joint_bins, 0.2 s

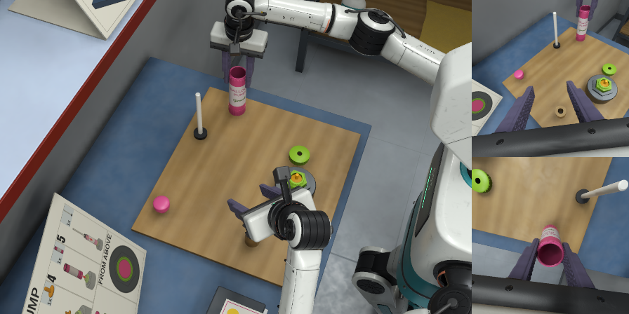R joints 94 20 -79 38 -98 100 -78, 635 -255 134, 0 0 -100, 99 10 0, 44. L joints 57 39 -29 130 -113 96 26, 471 109 227, 54 -45 -71, -64 -77 0, 64. Torso joints 294. Base. Camera 302 650 1239, 19 -52 -84, -93 -36 1

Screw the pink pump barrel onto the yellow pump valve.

130 128 128 128 128 130 125 71 128 128 128 128 128 128 128 127 128 128 128 128
